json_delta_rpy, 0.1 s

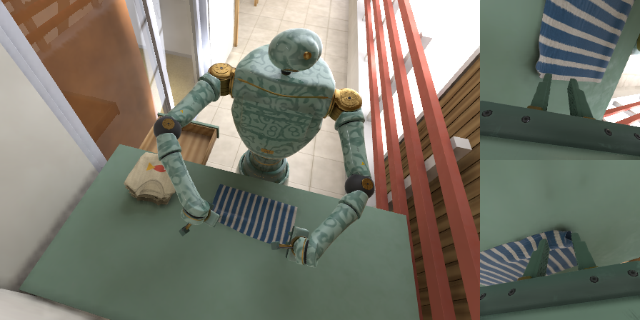R 521 -158 856, -33 7 -94, -26 -97 2, 36. L 523 166 855, -45 -14 -88, -89 2 46, 27. Base. Camera 886 12 1811, -57 -11 -82, -25 97 5

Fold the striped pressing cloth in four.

{"right": {"position": {"x": -4.9, "y": 4.8, "z": 7.4}, "rotation": {"roll": 0.0, "pitch": -1.6, "yaw": 0.4}, "grip": 0.42}, "left": {"position": {"x": 0.7, "y": -4.3, "z": 7.5}, "rotation": {"roll": -1.0, "pitch": -1.3, "yaw": -3.0}, "grip": 0.42}}
